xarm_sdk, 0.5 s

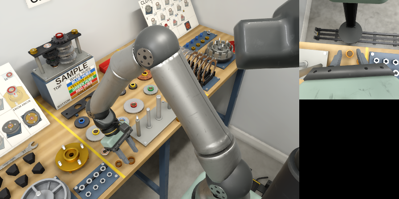R 377 49 40, -50 -9 -86, -17 99 0, 46. Base. Camera -32 361 816, 49 -52 -70, -75 -66 -3
arm.set_servo_cartesian([376.7, 48.7, 40.0, -179.8, -30.2, -170.2])
arm.set_gripper_position(359)
base.move(0.0, 0.0, 0.0)

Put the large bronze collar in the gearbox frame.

arm.set_servo_cartesian([375.7, 49.0, 15.5, -179.8, -30.2, -170.2])
